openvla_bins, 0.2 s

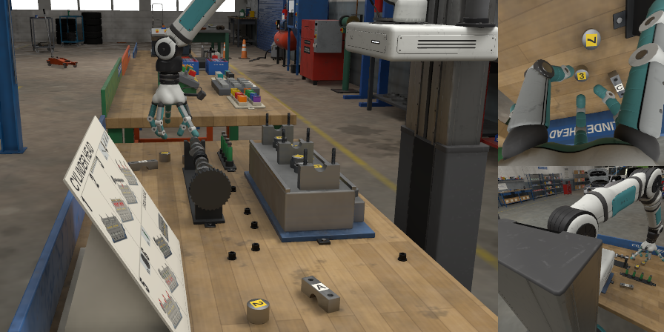R -240 -102 1792, -2 97 26, -88 11 -47, 46, tips 0 -31 147, 111 -36 131, 18 25 147, -19 25 147, -113 -37 129. Base. Camera 466, 1 -96 -26

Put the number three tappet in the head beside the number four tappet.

118 149 133 128 128 126 75 128 128 128 128 128 128 128 128 128 128 128 128 128 128 128 128 128 128
